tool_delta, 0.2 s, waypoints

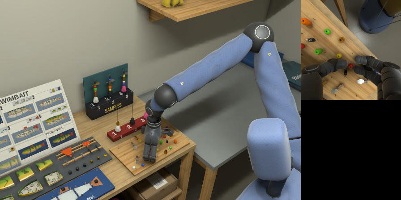R 57 1041 1015, 0 100 0, -19 0 -98, 16, tips 0 -20 159, 15 19 160, -15 18 160. Base. Camera 1937, 3 59 81, 100 -5 0

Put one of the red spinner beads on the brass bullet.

R500500504500500500499t500500500i500500499m500500500 B499501500
